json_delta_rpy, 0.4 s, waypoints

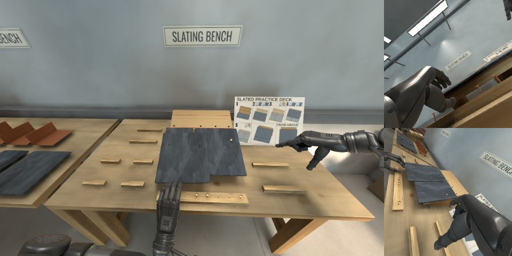R 487 -350 980, 20 24 -95, 60 73 31, 72, tips 15 -12 123, 15 106 124, 6 44 75, -10 40 66, -22 38 60. L 417 73 844, 97 -7 -21, -21 4 -98, 33, tips 15 -23 124, 21 -71 125, 4 -71 125, -13 -71 122, -28 -72 109. Base. Head 3 28. Camera 137 3 1330, 83 5 -56, 5 -100 -1

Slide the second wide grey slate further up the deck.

{"right": {"position": {"x": 0.1, "y": 0.0, "z": -0.1}, "rotation": {"roll": -0.1, "pitch": 0.0, "yaw": 0.0}, "grip": 0.74, "thumb": {"thumb_x": -0.3, "thumb_y": 0.4, "thumb_z": 0.0}, "index": {"index_x": 0.1, "index_y": 0.1, "index_z": 0.0}, "middle": {"middle_x": 0.1, "middle_y": -0.3, "middle_z": -0.6}, "ring": {"ring_x": 0.0, "ring_y": 0.1, "ring_z": 0.0}, "little": {"little_x": 0.3, "little_y": 0.0, "little_z": 0.0}}, "left": {"position": {"x": -6.1, "y": -0.2, "z": 26.1}, "rotation": {"roll": 0.0, "pitch": 0.5, "yaw": 0.0}, "thumb": {"thumb_x": -0.1, "thumb_y": 0.0, "thumb_z": 0.4}, "index": {"index_x": 0.0, "index_y": -0.7, "index_z": 0.1}, "middle": {"middle_x": -0.2, "middle_y": -0.3, "middle_z": 0.1}, "ring": {"ring_x": 0.2, "ring_y": -0.6, "ring_z": -0.4}, "little": {"little_x": 0.1, "little_y": -0.2, "little_z": 0.0}}, "base": {"forward": 0.1, "left": 0.0, "turn_left": 0.0}}
